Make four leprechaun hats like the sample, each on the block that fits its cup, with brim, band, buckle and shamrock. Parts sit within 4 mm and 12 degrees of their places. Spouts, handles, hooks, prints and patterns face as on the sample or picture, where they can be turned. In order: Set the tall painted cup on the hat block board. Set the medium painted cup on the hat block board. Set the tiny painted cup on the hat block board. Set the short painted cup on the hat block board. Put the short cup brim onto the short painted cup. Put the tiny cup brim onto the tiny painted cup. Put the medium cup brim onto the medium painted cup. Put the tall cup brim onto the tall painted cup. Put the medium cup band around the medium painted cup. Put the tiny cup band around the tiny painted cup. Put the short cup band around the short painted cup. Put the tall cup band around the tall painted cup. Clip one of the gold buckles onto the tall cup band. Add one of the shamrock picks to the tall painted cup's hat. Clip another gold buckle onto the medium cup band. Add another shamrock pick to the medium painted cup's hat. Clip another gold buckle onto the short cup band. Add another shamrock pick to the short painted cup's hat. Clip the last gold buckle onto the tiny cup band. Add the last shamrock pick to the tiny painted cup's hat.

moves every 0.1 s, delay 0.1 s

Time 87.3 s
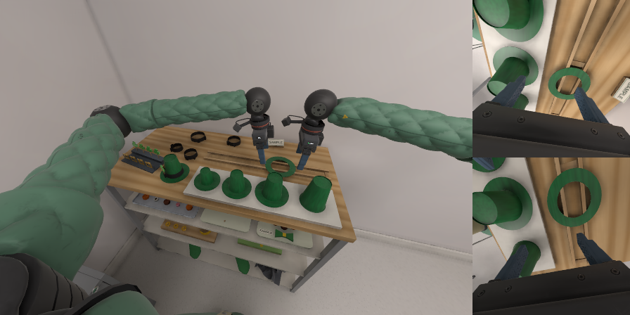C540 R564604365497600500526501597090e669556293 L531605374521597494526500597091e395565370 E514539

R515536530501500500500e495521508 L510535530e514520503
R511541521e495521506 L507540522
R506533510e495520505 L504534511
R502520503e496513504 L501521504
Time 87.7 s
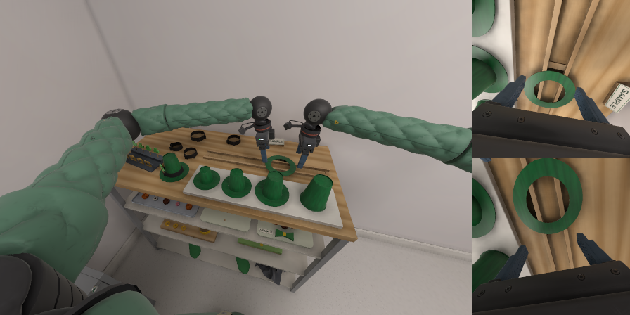C540 R570618378496600500525501597090e667561295 L536618387522597494526500597091e400571371 E514539

R499509499 L500509499
hold
hold
hold
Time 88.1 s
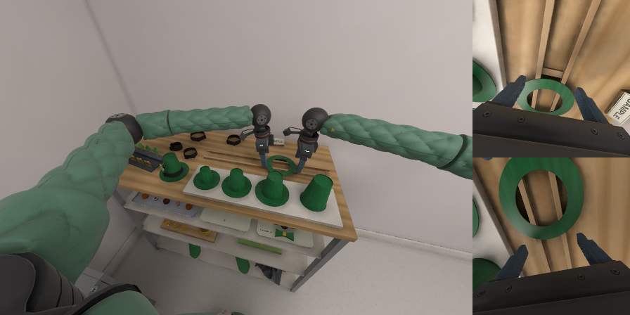C540 R571624379497600501525500597090e667564295 L537624388522597495526500597091e400574370 E514539

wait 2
R499499500
R498499500 L498498499
hold
R499498499
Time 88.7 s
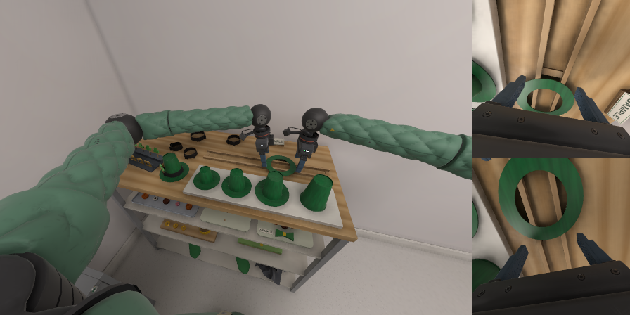C540 R571624380496600501525500597090e667564295 L537624388522597495526500597091e400574370 E514539

hold
L500499499
R499501499 L500502499
R500506498 L500507498499500500500
R499511498 L501512498
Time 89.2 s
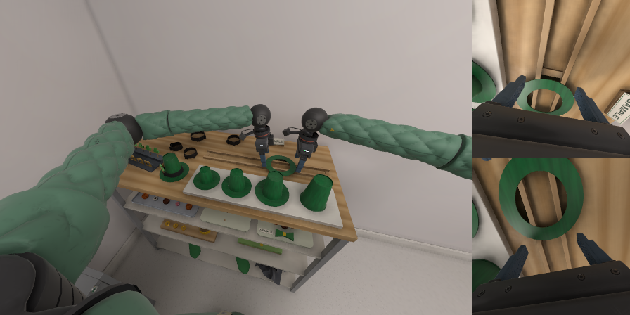C540 R571624380497600501525500597090e667564295 L537625389522597495526500597091e400574370 E514539

R498513499 L502514498
R496510500 L503510498
R495506500 L505505497
R494501500 L505501497
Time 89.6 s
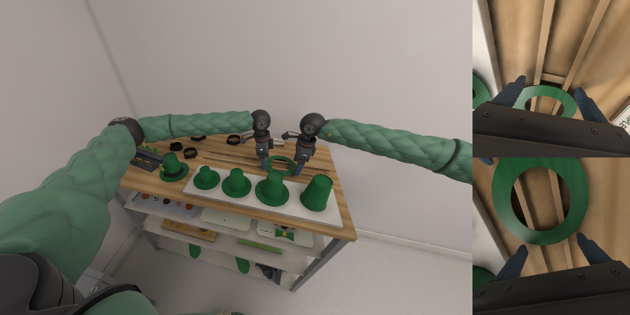C540 R570629379496600501525500597090e667567295 L537630388522597494526501597091e401577370 E514539

R495499500 L504499498
L502499499
R497499500
hold
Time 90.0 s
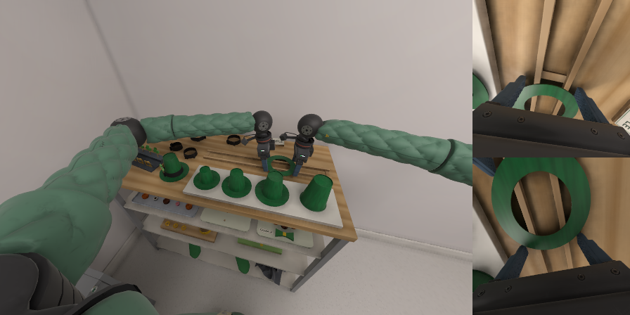C540 R569630380497600501525500597090e666567296 L539631388521598494526501597091e402577371 E514539

hold
hold
R497495499 L502495499
R497490499 L502490498
R497482499 L502483498
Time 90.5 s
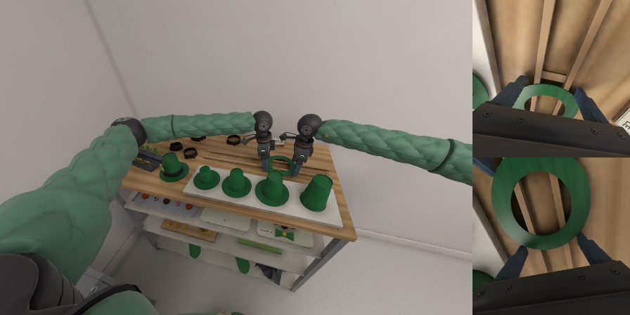C540 R569630380497600501525500597090e666567297 L539631388521598494526501597091e402577371 E514539

R497476498 L502476497
R498465496 L503465495e507485504
R499456493 L504456492
R501452488e503480497 L506451487
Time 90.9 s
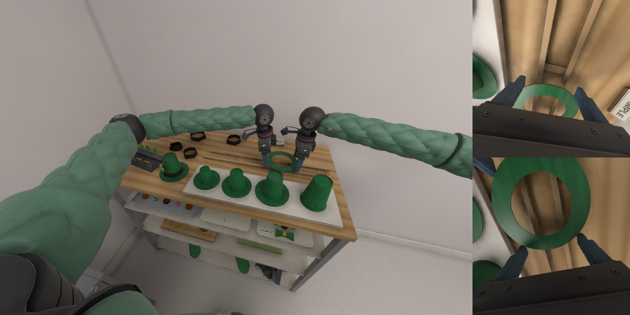C540 R569621379497600501526500597090e666563296 L539622387521598494526501597091e403572371 E514539

R503453483 L508453482
R506456477 L511456476
R508464471 L513464470
R510473466 L515472464
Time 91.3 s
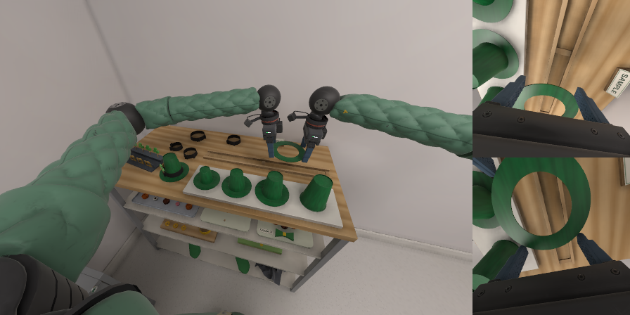C540 R572603373497600501526499597090e670555292 L541604381521598494526500597091e405564373 E514539

R512480461 L516480460
R514487455 L519487455e522494506
R515491451e520498464 L520491451
R516494449 L521495448
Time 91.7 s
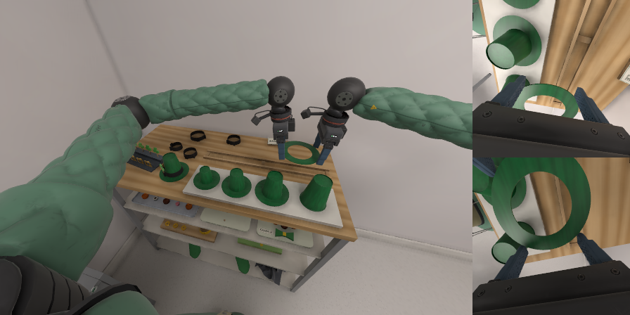C540 R577594358497600501526499597090e677551280 L547595366521598494525500597091e411558375 E514539

R516494449 L521495447
R514502451 L519502450
R512505458 L516505457
R507509471 L511509470
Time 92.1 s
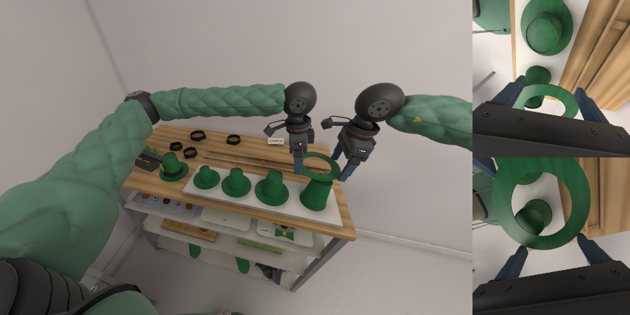C540 R584593340497600502526499597090e686551262 L554594348521598495525500597091e422557377 E514539

R502509484 L507509483
R498505494 L503505493
R496501498 L501501497
hold
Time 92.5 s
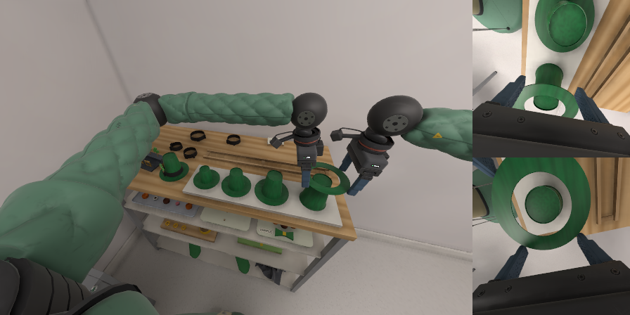C540 R587597330497600501526500597090e688553254 L557598338521598494526500597091e427559378 E514539

hold
R497506499 L501506498
R496517500e499508503 L501517499
R496534500e499513503 L501535500
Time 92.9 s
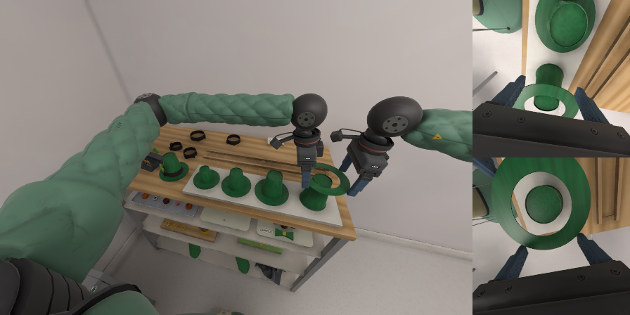C540 R587598330497600501526500597090e689554254 L557599338521598494526501597091e427559378 E514539

R496546500 L501546500
R496548500 L501548499
R497542499 L501541498
R497530499 L501530498
